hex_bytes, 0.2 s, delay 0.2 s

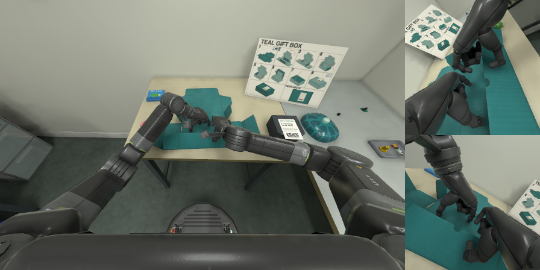R 48 520 386, -23 95 22, -5 -24 97, 26, tips 17 19 106, 16 77 107, 6 43 74, -10 40 66, -21 39 59. L -12 541 424, 0 100 1, -91 0 -41, 57, tips 11 2 124, 14 -96 125, 6 -44 71, -10 -41 63, -21 -40 57. Base. Head 0 52. Camera 557, 0 82 58, 100 0 0

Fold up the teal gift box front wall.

800800800800800800B647F77EC8038008008008008008008008008008008008008008008008008008009108007ED80080080E8008008007E48008007F17FE7F97F3800800800800800
